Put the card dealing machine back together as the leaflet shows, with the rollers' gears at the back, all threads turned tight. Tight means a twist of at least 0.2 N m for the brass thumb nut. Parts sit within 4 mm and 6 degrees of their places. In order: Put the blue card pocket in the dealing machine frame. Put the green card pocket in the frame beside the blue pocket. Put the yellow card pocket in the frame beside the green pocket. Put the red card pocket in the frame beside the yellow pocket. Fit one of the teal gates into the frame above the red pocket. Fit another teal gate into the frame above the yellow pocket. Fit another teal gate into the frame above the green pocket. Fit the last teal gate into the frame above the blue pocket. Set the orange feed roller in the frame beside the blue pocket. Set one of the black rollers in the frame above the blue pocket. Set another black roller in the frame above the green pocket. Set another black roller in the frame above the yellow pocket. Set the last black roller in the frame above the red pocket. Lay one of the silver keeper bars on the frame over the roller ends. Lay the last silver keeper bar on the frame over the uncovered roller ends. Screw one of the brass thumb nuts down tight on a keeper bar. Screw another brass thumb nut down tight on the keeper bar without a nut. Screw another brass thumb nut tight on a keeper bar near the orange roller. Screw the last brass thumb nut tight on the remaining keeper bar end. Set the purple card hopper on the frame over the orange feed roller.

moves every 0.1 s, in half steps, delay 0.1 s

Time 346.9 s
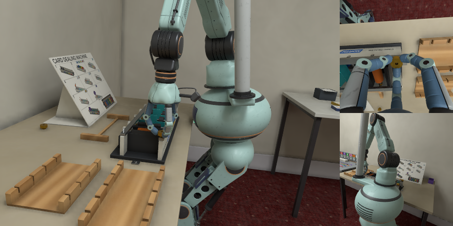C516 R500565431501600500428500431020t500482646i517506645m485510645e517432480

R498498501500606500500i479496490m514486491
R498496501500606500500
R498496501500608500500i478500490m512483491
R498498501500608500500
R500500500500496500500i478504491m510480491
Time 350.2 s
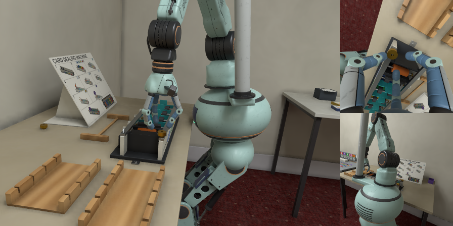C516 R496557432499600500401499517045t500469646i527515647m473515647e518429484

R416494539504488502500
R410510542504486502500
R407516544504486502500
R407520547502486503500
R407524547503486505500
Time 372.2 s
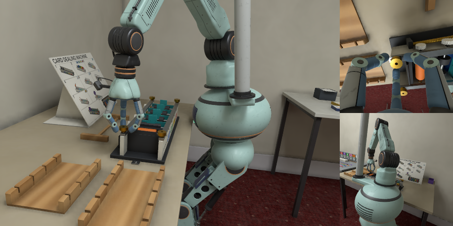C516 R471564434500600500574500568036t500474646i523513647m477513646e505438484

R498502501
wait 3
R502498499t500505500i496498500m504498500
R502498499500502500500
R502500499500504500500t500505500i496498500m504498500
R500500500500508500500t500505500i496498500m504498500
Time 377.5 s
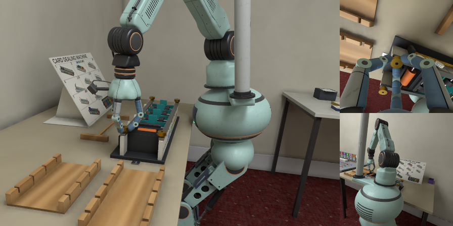C516 R471564434500600500526500597022t500481646i517510646m484509646e504438484

R500496500500424500500t500495499i504502499m497502499
R500500500500400500500t500496500
R500500500500392500500m499502500
R501500502500388500500m498502501
R501500502500390500500t500498501i501501501
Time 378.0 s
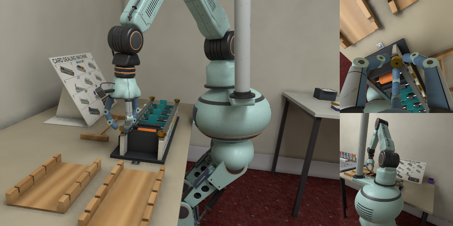C516 R471564434500600500447500585031t500477646i521512645m480511645e505438484

R500502500500390500500i501501501m498501501
R500500500500390500500i501501501
R500500500500388500500t500499500
R500500500500388500500i501500500m499501500
R498500501500390500500
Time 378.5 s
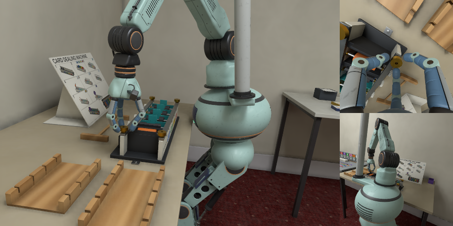C516 R471564434500600500400500508034t500475647i522513646m478512646e505438484

R498500501500390500500
R500500500501388502500
R500500500501390502500
R500500500500388500500
R500500500500388500500
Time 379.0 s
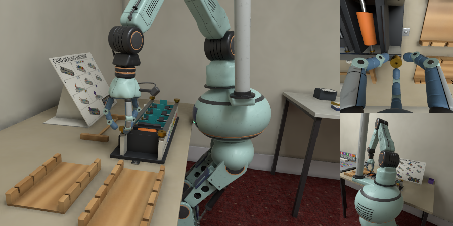C516 R471564434500600500451500413036t500474647i522513646m478513646e505438484

R500500500500390500500
R500500500501388502500
R500500500501388502500
R500500500502388499500
R500500500502388499500
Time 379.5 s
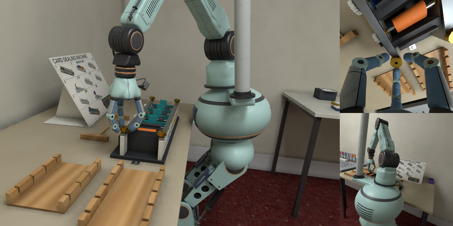C516 R471564434500600500541500409036t500474647i523513646m478513646e505437484

R500500500500388500500
R500500500500388500500
R500500500500388500500
R500500500500390500500
R500500500500388500500
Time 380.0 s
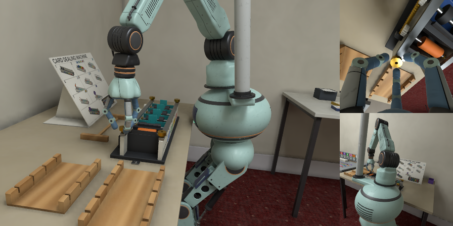C516 R471564434500600500600500500036t500474647i523513646m478513646e505438484

R500500500501394502500
R500500500498420501500
R500502500500450500500
R500502500500476500500
R500500500500492500500
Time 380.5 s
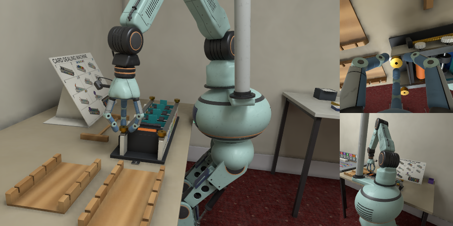C516 R471564434500600500575500566036t500474647i523513646m478513646e505438484

hold
R500500500
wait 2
R500502500
R500504500
hold
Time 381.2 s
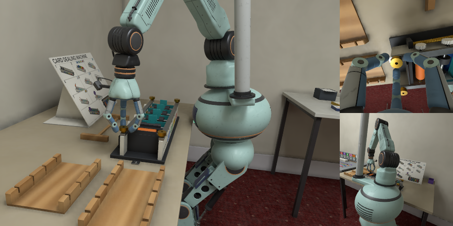C516 R471564434500600500574500567036t500474647i523513646m478513646e505438484

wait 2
Rt500505500i496498500m504498500
R500500500500502500500
R500500500500506500500t500505500i496498500m504498500
R500500500500510500500t500505500i496498500m504497500
R500500500500516500500i496498500m504497500
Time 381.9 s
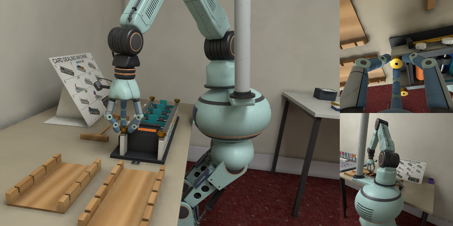C516 R471564434500600500575500566027t500479647i519511646m481511646e504438484

R500500500500526500500t500505498i494496497m506496497
R500500500500548500500t500509496i488493494m512493494
R500500500500570500500t500510495i487493493m512493493
R500498500500588500500i489495494m510494494
R500498500500600500500t500507497i490496496m508495496
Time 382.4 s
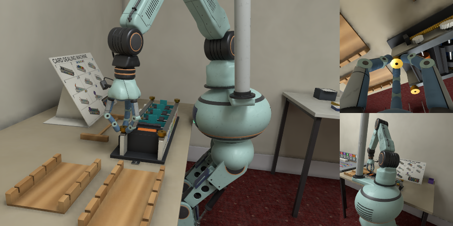C516 R471565434500600500594500535021t500482646i517509646m484509646e504438484

R500498500500604500500t500508496i489495494m509494495
R500498500500606500500t500510495i487493493m511493494
R501498502498606501500t500511495i486493493m512493494
R500498500498606501500m513492493
R500498500499606498500t500512494i485493492
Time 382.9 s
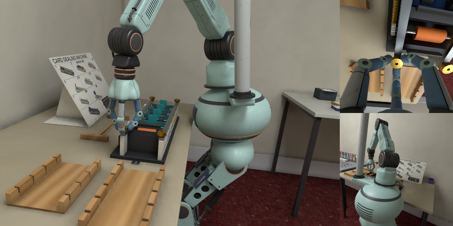C516 R471565434500600500582500443021t500482646i517509646m484509646e504438484

R502498499499604498500
R502498499500606500500
R502498499500608500500
R502498499500606500500
R502498499499604498500
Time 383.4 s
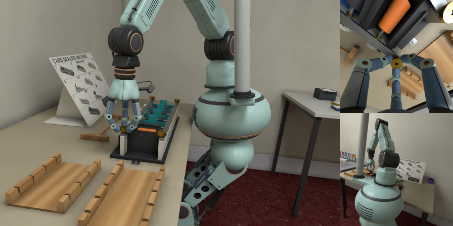C516 R471565434500600500498500400020t500482646i516509646m484509646e504438484

R502498499497606499500i485492492m514493492
R499498498498608501500
R501498497500606500500
R501498497500604500500
R499498498500606500500
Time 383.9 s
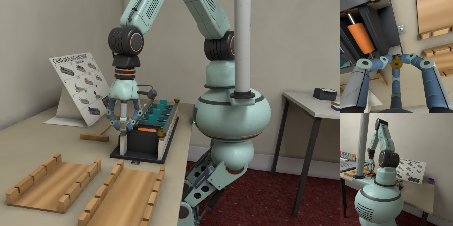C516 R471565434500600500416500446020t500482646i516509646m484509646e504438484

R499496498498606501500i485491492m515492492
R499496498498606501500
R499498498497606499500t500513494
R499498498497606499500i484491491
R499496498500606500500
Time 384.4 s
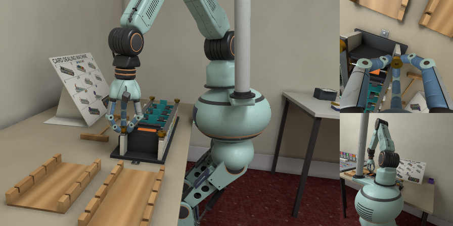C516 R471565434500600500405500531020t500482646i516509646m484509646e504438484

R499496498500606500500t500512494
R499498498500606500500
R497496499500606500500
R497496499500604500500
R500498500498584501500
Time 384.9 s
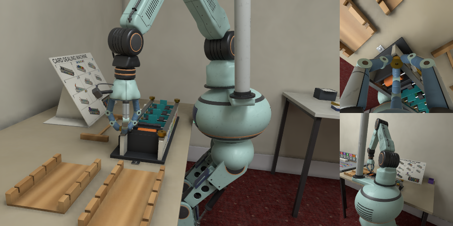C516 R471565434500600500483500599020t500482646i516509646m484509646e504438484

R500496500498560501500
R498496501500532500500t500510495i487493493m512493493
Rt500508496i490494495m510495495
Ri489494494
R500496500500500500500t500510495i487492493m513493493
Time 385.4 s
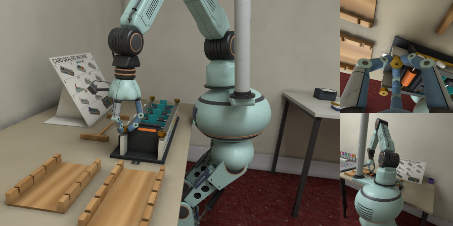C516 R471565434500600500530500595021t500482646i516509646m484509646e504438484

Rt500512494i485491492m515492492
Rt500510496i487493494m512493494
Rt500503499i496498498m504498498
R498498501500494500500t500499500i501501500m499501500
R498498501500476500500t500497500i503502500m497502500
R500498500500452500500t500495500i504502500m496502500
R500500500500424500500
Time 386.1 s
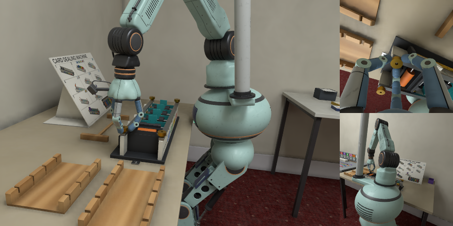C516 R471564434500600500518500598026t500480646i518511646m481511646e504438484

R500500500500402500500
R500500500501392502500t500498500m499501500
R501500502501390502500t500498500i501501500m499501500
R501500502500388500500
R500500500500388500500
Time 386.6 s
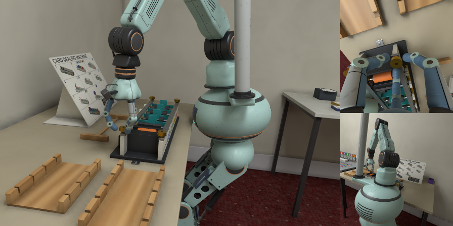C516 R471564434499600500432500573033t500475646i521512646m479512646e505438484

R500500500500388500500
R500500500502388499500m499500500
R500500500502388499500
R500500500500388500500
R500500500500388500500
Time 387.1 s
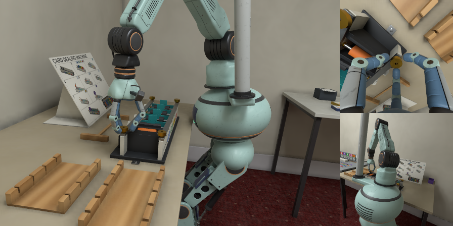C516 R471564434500600500402500479035t500475646i522513646m478513646e504438484

R500500500501386502500
R500500500501388502500
R500500500500388500500
R500500500500388500500
R500500500500390500500
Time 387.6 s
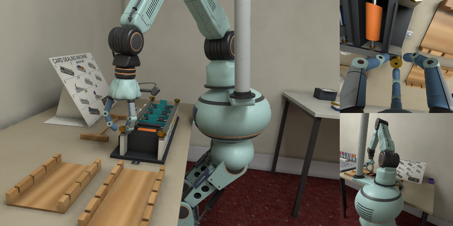C516 R471564434500600500470500405035t500475646i522513646m478513646e505438484

R500500500500390500500
R500500500501388502500
R500500500501388502500
R500500500500388500500
R500500500500388500500
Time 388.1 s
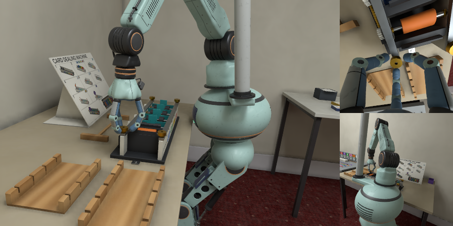C516 R471564434500600500567500426035t500475646i522513646m478513646e505438484

R500500500501388502500
R500500500501388502500
R500500500501388502500
R500500500500388500500
R500500500500394500500
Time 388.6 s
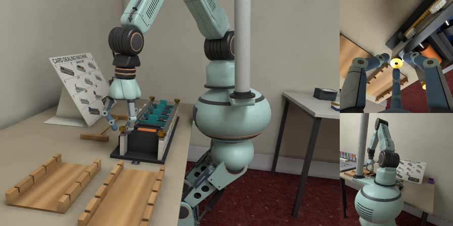C516 R471564434500600500599500510035t500475646i522513646m478513646e505438484

R500500500500420500500
R500502500500448500500
R500502500500476500500
R500500500500492500500
R500500500
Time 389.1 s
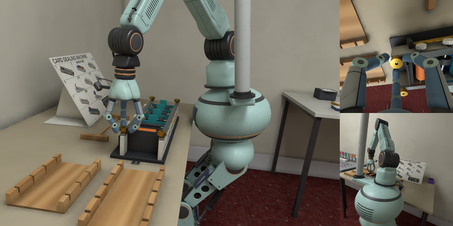C516 R471565434500600500574500567035t500475646i522513646m478513646e504438484

hold
Rt500504500i496498500m504498500
R499500498501502502500
R497500499501504502500t500504500
R498500501500506500500t500504500i496498500m504498500
R500500500500508500500t500504500
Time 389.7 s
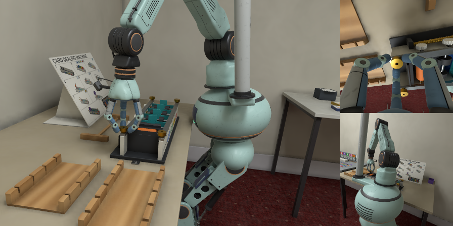C516 R471565434499600500575500567027t500479646i519511646m481511646e504438484

R500500500500514500500t500501499i498498499m502499499
R500500500500526500500t500506497i491494495m510494495
R500500500500550500500t500512494i483491490m516490491
R500500500500570500500t500514493i480490488m519488488
R500500500500588500500t500515493i479490488m520487488
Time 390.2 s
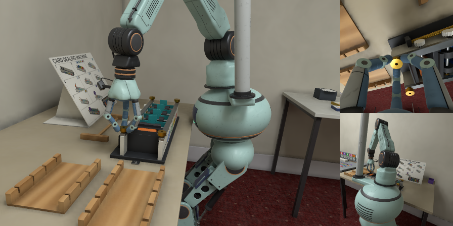C516 R471565434500600500588500548021t500482645i517509646m484510646e504438484

R499498498500600500500m519487488
R499498498500606500500t500515492m520487487
R500498500498608501500
R500498500498606501500m519487488
R499498498499606498500
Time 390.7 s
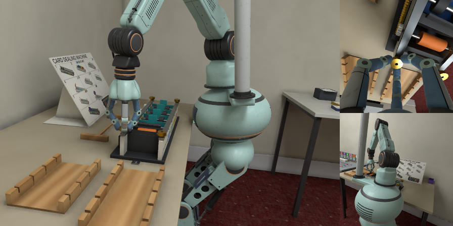C516 R471565434500600501595501470020t500483645i516509645m484510645e504438483

R499498498499604498500
R499498498500608500500
R500498500500606500500
R499498498498604501500i479490488m518486488
R499498498498606501500
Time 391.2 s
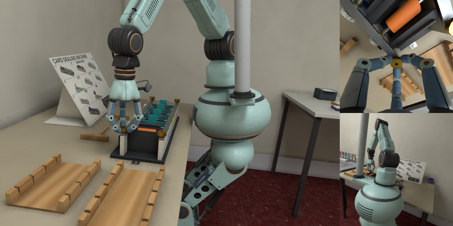C516 R471565434500600501517501401020t500483645i516509645m485510645e504438483

R499498498500606500500
R499498498500606500500
R500498500498606501500
R498498501498606501500
R498498501500606500500
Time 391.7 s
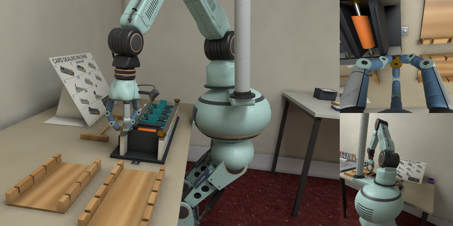C516 R471565434500600500427500431020t500482645i515509645m484509645e504438483

R500498500500606500500
R500498500498604501500
R500498500498606501500
R500498500498606501500
R500498500500606500500
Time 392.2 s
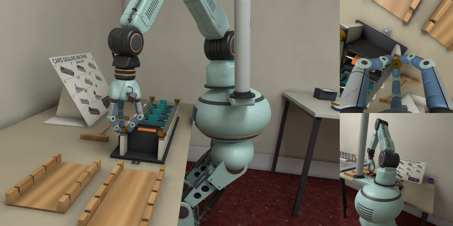C516 R471565434500600500403500522020t500482645i515508645m484509645e504438483

R500498500500606500500
R499498498498606501500t500516492i478492488m518485488
R497498499498602501500
R497498499500578500500
R501500502500466500500i477498488m516483488
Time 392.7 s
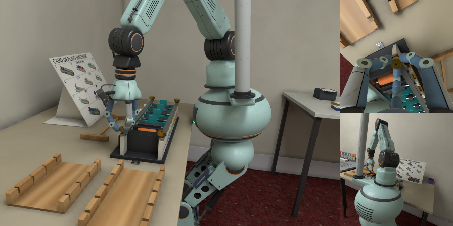C516 R471565434500600500464500593019t500483645i517504645m485511645e504438483

R503500501i477501489m515481487
hold
hold
hold
R504500502502508499500t500517490i476496486m523481483
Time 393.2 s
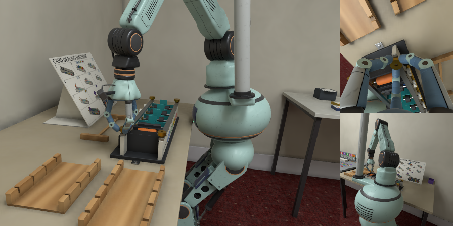C516 R471565434499600500450500587019t500483645i514506645m482509646e504438483

R504500502502518499500t500520488i473494483m526480480
R505500504500520500500i472494482m527479479
R505500504500522500500
R505500504500522500500i471495482m526478479
R504500502500522500500
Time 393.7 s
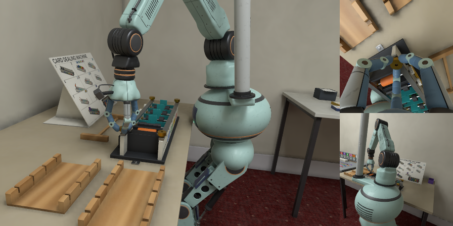C516 R471565434500600500465500594018t500484644i515505645m484511645e504438483

R504500502500522500500
R504498502500522500500i470498482m524475479
R502498503500518500500
R502500503500512500500
R504500502500510500500i469500482m524473478
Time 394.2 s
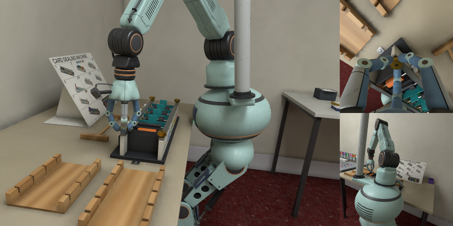C516 R471565434499600500481500598018t500484644i516504645m485512645e504438483

R504498502500508500500
R504498502500508500500i469501483m522473479
R504500502500510500500
R504500502500510500500i468502483m522472479
R504498502502510499500
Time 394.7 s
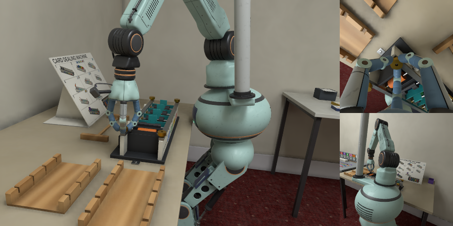C516 R471565434499600500487500599018t500484644i516504645m485512645e504438483

R500500500500500500500t501519489i468503482m521472479
hold
hold
Ri469503483
R503500501
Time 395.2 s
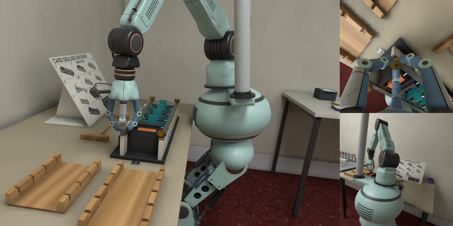C516 R471565434499600500487500599018t500484644i514506645m483510645e504438483

R503500501500500500500t500514493i476499487m521481485
R503500501500496500500t500505498i492499497m507493496
R503500501500492500500t500499500i501499500m500501500
R503500501500490500500t500497500i503501500m498502500
R503500501500488500500t500495500i503502500m496502500
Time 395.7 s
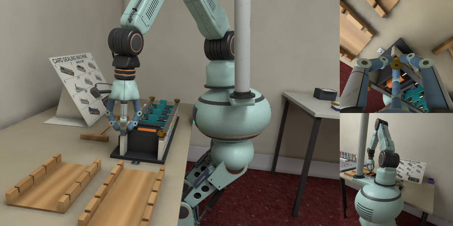C516 R471565434499600500482500598022t500482645i516507645m481510646e504438483

R500500500500492500500t500491501i508507501m493504501
R500498500500494500500t500491502i509508501m495503501
R500482500500482500500i506506501
R500466500501466497500i502502501
R500474500501438497500
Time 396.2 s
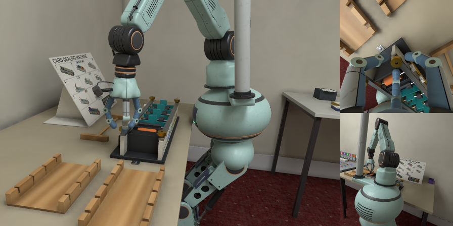C516 R471562434499600500468500595041t500472646i525515646m475514646e505437484

R500490500500412500500
R500500500500400500500
R500500500500398500500
R500500500500398500500
R500500500500400500500
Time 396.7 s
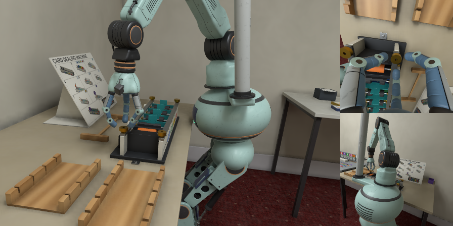C516 R471560434500600500408500540041t500472647i525514647m475514646e506436485

R500500500500398500500
R500500500501396502500
R500500500501398502500
R500500500500398500500
R498500501500398500500
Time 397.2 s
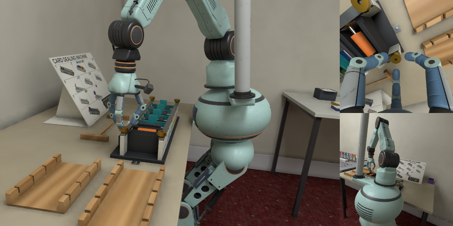C516 R471560434500600500414500449041t500472647i525514647m475514646e506436485

R498500501500398500500
R500500500500398500500
R501500497501396502500
R500500500501398502500
R500500500502402499500
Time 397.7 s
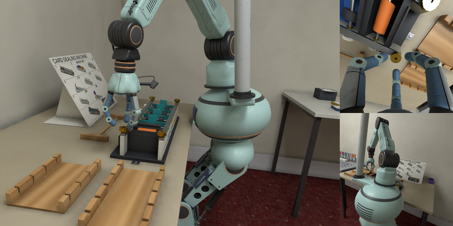C516 R471560434500600500492500400041t500472647i525514647m475514646e506436485

R500500500502418499500
R500500500500440500500
R500500500500468500500
R500500500
hold
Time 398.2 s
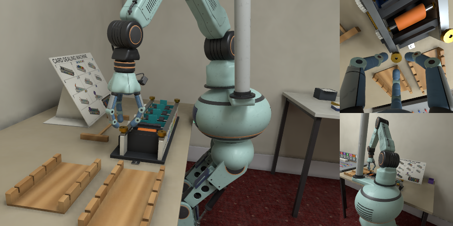C516 R471560434500600500546500411041t500472647i525514647m475514646e506436485

R500500500500500500500
hold
R501498502
R501486509
R500472522501502502500
R498470554499504503500
R498478585499508503500
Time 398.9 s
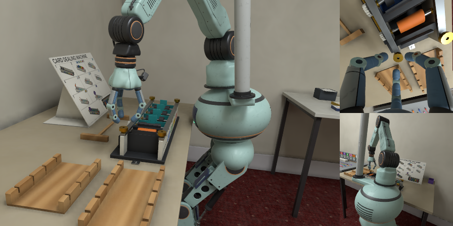C516 R471556437499600500546500411041t500472647i525514647m475514646e507434488

R498486602501508502500
R496490610501508502500
R498492609501510502500
R498490609501510502500
R498492609501508502500
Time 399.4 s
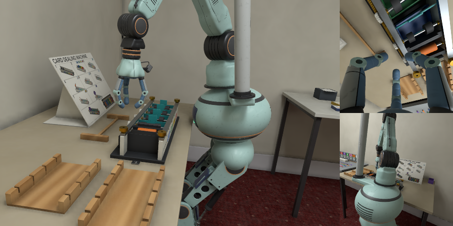C516 R470553463498600500539501408041t500472647i525514647m475514646e510424504

R498492609501508502500
R497492608503510501500
R496492610503510501500
R497492612501508502500
R498490609502508503500
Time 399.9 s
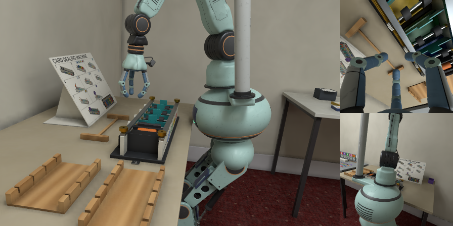C516 R469550495496600500530501405041t500472647i525514647m475514646e516417519

R498490609502510503500
R496492610501510502500
R496492610501508502500
R496492610502508503500
R495492609504508502500
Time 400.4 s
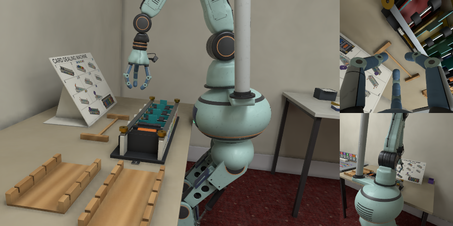C516 R468548522494600499523501403041t500472647i525514647m475514646e521414529

R493490610503510501500
R490490612501510502500
R487492611501510502500
R482492610501508502500
R478492608501508502500
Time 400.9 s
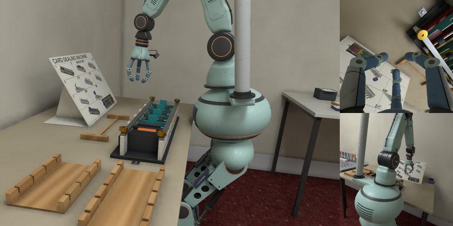C516 R466546552492600500515501401041t500472647i525514647m475514646e522414537

R471490608502510503500
R467490606502510503500
R459490601501510502500
R451492600501510502500
R442492593501510502500
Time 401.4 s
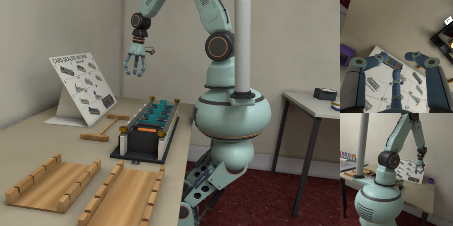C516 R457543583490600500505501400041t500472647i525514647m475514646e516419548

R435492586502508503500
R424492577501508504500
R415492568499508503500
R407492554501508502500
R401496546502508503500
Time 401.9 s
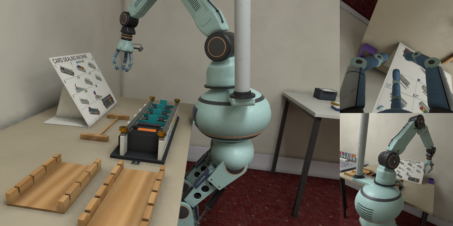C516 R437541604489599501497500400041t500472647i525514647m475514646e504429560

R398502541501506504500
R398510538499506503500
R400524537499506503500
R406540536501506504500
R417560531501506504500
